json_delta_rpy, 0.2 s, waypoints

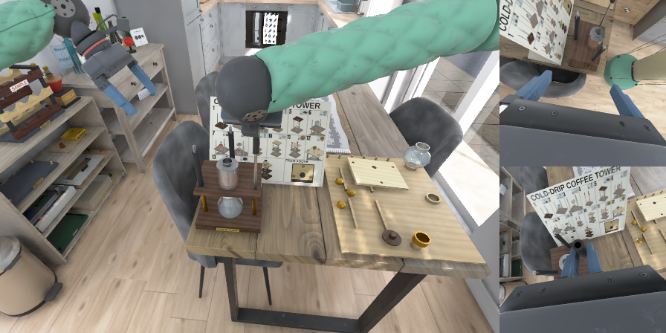R 628 -68 356, 69 -17 -70, -24 -97 -1, 15. L 737 205 379, -10 -52 -85, -98 19 0, 110. Base. Camera 147 -6 652, 75 -7 -66, -9 -100 0

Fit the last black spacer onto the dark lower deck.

{"right": {"position": {"x": 1.2, "y": 0.2, "z": -70.7}, "rotation": {"roll": -0.4, "pitch": 0.3, "yaw": 0.0}, "grip": 0.09}, "left": {"position": {"x": 1.3, "y": 0.1, "z": -1.1}, "rotation": {"roll": 0.1, "pitch": 0.0, "yaw": 0.0}}, "base": {"forward": 0.0, "left": 0.8, "turn_left": 0.0}}
